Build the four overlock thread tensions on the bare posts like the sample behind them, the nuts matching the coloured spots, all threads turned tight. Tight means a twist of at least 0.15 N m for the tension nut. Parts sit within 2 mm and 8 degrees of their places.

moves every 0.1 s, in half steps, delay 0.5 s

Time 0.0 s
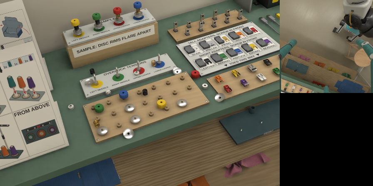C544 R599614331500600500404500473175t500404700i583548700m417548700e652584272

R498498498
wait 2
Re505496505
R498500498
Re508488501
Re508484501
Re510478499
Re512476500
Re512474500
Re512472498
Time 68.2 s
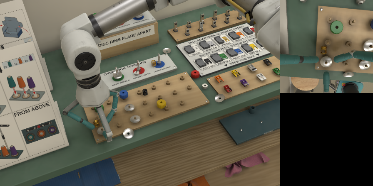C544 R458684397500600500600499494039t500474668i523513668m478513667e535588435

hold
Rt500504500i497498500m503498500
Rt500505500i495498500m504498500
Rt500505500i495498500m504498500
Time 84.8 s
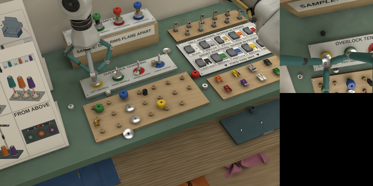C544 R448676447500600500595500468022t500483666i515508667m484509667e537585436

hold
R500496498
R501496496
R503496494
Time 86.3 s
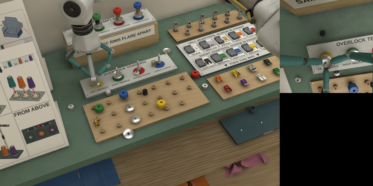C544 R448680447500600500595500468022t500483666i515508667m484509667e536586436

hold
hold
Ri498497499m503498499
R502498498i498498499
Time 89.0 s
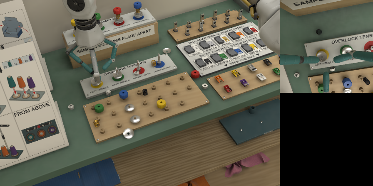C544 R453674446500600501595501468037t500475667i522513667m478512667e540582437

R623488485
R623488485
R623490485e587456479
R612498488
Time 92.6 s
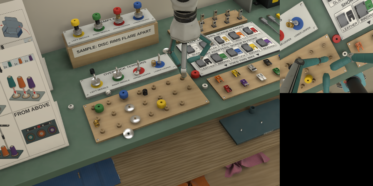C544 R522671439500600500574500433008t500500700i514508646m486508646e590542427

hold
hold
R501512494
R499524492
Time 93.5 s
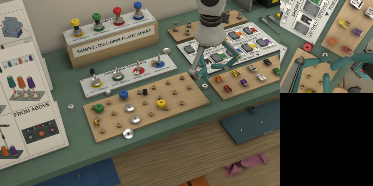C544 R536674437500600500537500407008t500500700i514508646m486508646e596535421

R501502496
R501502496
R501502494
hold
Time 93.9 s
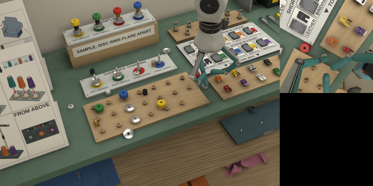C544 R536678436500600500537500407008t500500700i514508646m486508646e593537423

R501498496
R501490496
R500482500
R492468519
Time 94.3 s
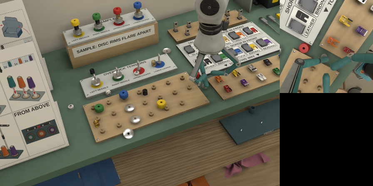C544 R536679436500600500537500407009t500501700i514508646m486508646e593538423

R485458536
R486464532
hold
R498492504
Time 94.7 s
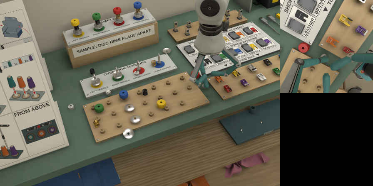C544 R536679436500600500537500407008t500500700i514508646m486508646e593537423

hold
hold
hold
R500522500
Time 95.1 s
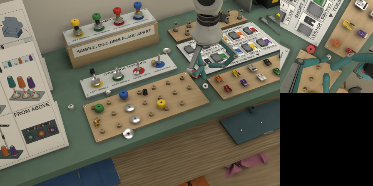C544 R534674440500600500537500407008t500500700i514508646m486508646e595536422

R498544500
R498550500
R498536500e485532522
R500520498
hold
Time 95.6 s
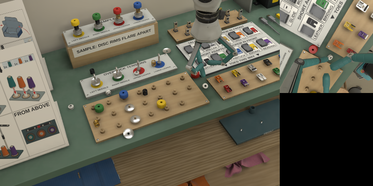C544 R534673441500600500537500407008t500500700i514508646m486508646e595536422

R503502492
R503500490
R503496488
R503494488
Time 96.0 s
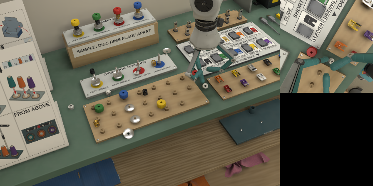C544 R534680442500600500537500407008t500500700i514508646m486508646e591540425

R503490488
R503488488
R504488486
R504488486
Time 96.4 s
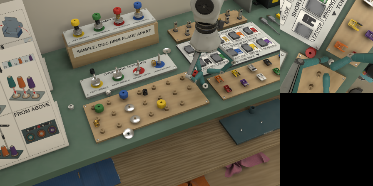C544 R534682441500600500537500407008t500500700i514508646m486508646e592541426

R503486490
R503480492
R506470485
R509464477
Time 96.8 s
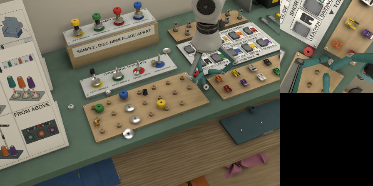C544 R534681439500600500537500407008t500500700i514508646m486508646e592540425

R507470479
R504482486
hold
hold
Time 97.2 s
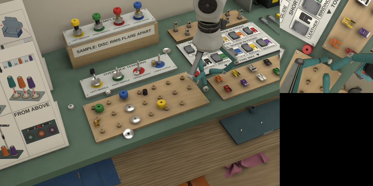C544 R535678438500600500537500407008t500500700i514508646m486508646e593538424

hold
R497506494
R495512489
R495518489
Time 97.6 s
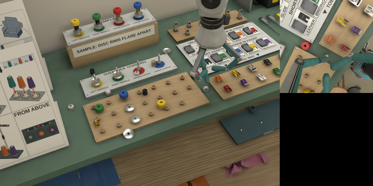C544 R536674435500600500537500407008t500500700i514508646m486508646e595534420

R497518494
R499514496
R500508498
R500504498
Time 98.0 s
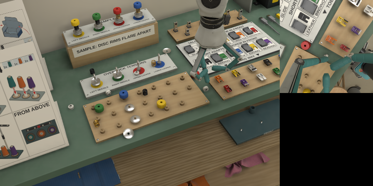C544 R536674435500600500537500407008t500500700i514508646m486508646e595534421

R501500496
R501500492
R501500490
R502502488
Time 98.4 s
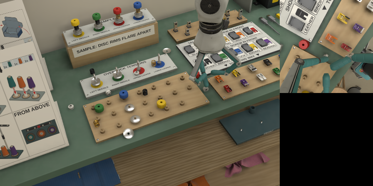C544 R535677434500600500537500407008t500500700i514508646m486508646e593536422

R502502486t500498501
R502502484
R502500486t500497501
R502494488
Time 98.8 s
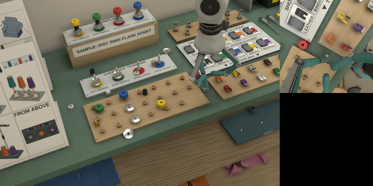C544 R535678434500600500537500407009t500501699i514508646m486508646e592536422

R502486488t500500499
R501474490t500501500e517498494
R501468494
R501472496
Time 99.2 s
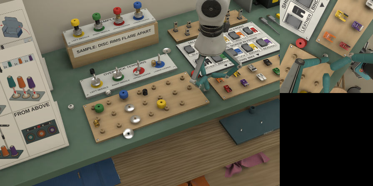C544 R536678432500600500537500407008t500501700i514508646m486508646e592535422

hold
hold
hold
hold
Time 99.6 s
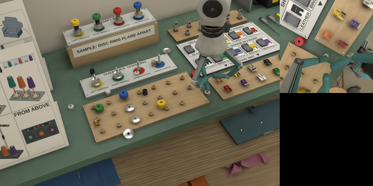C544 R536677430500600500537500407008t500500699i514508646m486508646e592534421

R500500500
R500504502
R500510502
R499512504
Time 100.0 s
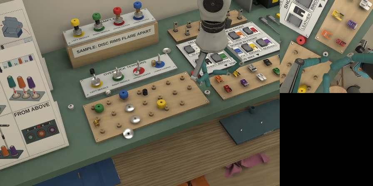C544 R536673430500600500537500407008t500500700i514508646m486508646e595533420

R498512502
R498510502
R500512500
R500512500
R500512498
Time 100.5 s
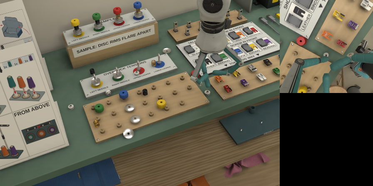C544 R536675431500600500537500407008t500500700i514508646m486508646e594533420

R500510498
R500508498
R500506498500502500500
R500506498
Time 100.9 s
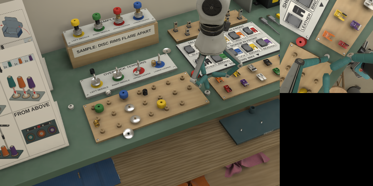C544 R536677431500600500537500407008t500500700i514508646m486508646e593535422

R500498498500500500500t500499500
hold
hold
Rt500498501
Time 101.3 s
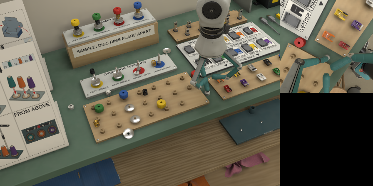C544 R536679431500600500537500407008t500500700i514508646m486508646e592536423

hold
hold
Rt500499500
hold
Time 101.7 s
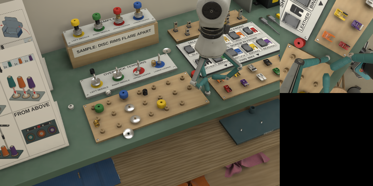C544 R536679432500600500537500407008t500501699i514508646m486508646e591536423

hold
hold
hold
R501500494
R504500486t500501500
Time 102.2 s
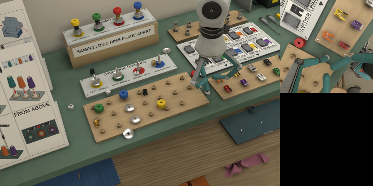C544 R536679431500600500537500407008t500499700i514508646m486508646e592536423

R507500477
R510498469
R513498463
R515500462
R515500462
R516500466
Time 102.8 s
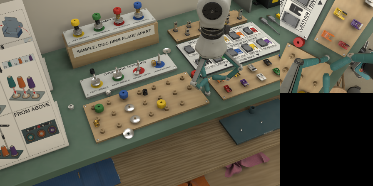C544 R536679431500600500537500407008t500500699i514508646m486508646e591535423

R516500470
R513500479
R507496489t500499501
R502486496
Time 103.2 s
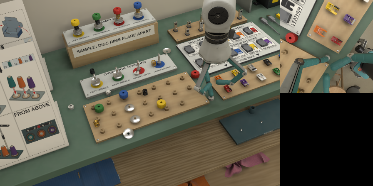C544 R538679425500600500537500407008t500500700i514508646m486508646e591533422

R500472498
R501462496t500500499e528492483
R501460496e530492484
R500470498e522498489
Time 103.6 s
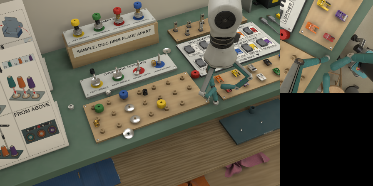C544 R541679421500600500537500407008t500500700i514508646m486508646e590531420

R500484498e510502497
Re504506502
hold
hold
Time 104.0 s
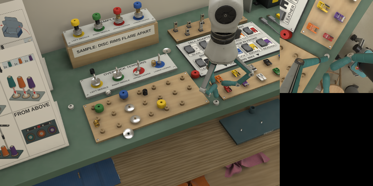C544 R541675421500600500537500407008t500500700i514508646m486508646e592529418

R500492498
R498488504
R486486530
R472492565
R460502596
R454512611e482560548
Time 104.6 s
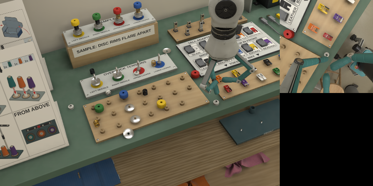C544 R541672420500600500537500407008t500500699i514508646m486508646e595528416

R451516619e475566551
R451518617e469568551
R454518605e466562546
R463518588e467554540
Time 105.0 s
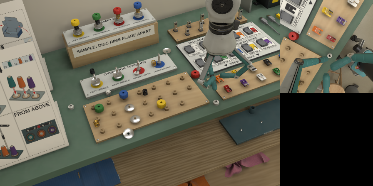C544 R539670425500600500537500407008t500500699i514508646m486508646e596529416

R475512555e474538527
R489504527
R497498506
hold
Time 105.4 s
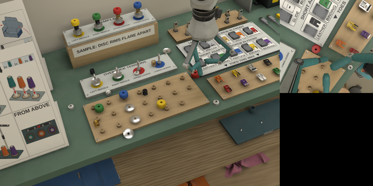C544 R531673445500600499537499407008t500500699i514508646m486508646e593538424

hold
hold
R500500498
R500504498
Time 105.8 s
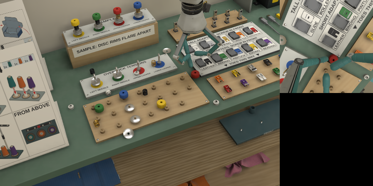C544 R526676457500600499537499407008t500500699i514508646m486508646e589545429

R500510498
R501512496
R501514496
R501512496
R500512498
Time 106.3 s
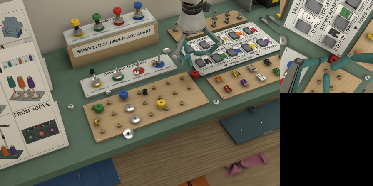C544 R526676457500600500537500407008t500500699i514508646m486508646e589544428

R500512498
R500512498
R500508498
R500504498
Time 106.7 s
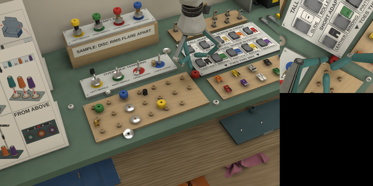C544 R526678457500600500537500407008t500500699i514508646m486508646e588545429

hold
hold
hold
R503498488
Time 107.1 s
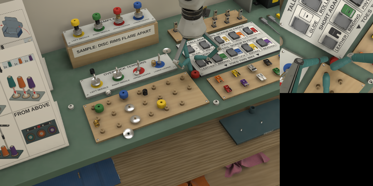C544 R526681457500600500537500407008t500500699i514508646m486508646e587547430

R506498481
R511496475
R511496473t500501500
R511498473
R511496475
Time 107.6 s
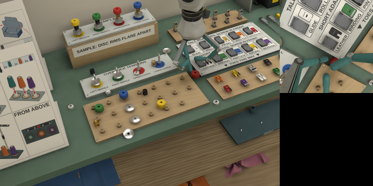C544 R526682457500600500537500407008t500500699i514508646m486508646e587547430

R508482481
R503464490e515492492
R501450494e517490490
R500450498e517490490
